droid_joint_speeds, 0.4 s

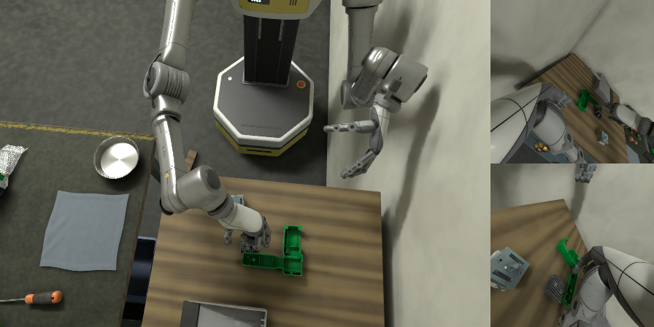R joints 69 19 -24 42 -109 64 98, 843 -8 53, 50 3 -87, 3 100 5, 55, tips 11 1 134, 16 97 135, 7 47 81, -11 44 71. L joints 32 13 9 135 36 -107 97, 612 194 159, 33 -87 -37, -79 -47 39, 104, tips 9 10 133, 25 -112 135, 6 -113 135, -11 -113 131. Torso joints 659. Camera 924 -3 936, -31 -4 -95, -10 100 -1

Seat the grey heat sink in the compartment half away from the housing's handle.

[0.01, -0.08, 0.01, -0.23, 0.03, -0.10, -0.19, 0.66, 0.004, 0.023, 0.000, 0.000, -0.023, 0.000, 0.000, 0.000, 0.000, 0.000, 0.000, 0.000, 0.00, 0.00, 0.00, 0.00, 0.00, 0.00, 0.00, 0.00, 0.000, 0.000, 0.000, 0.000, 0.000, 0.000, 0.000, 0.000, 0.000, 0.000, 0.000, 0.000, 0.000]
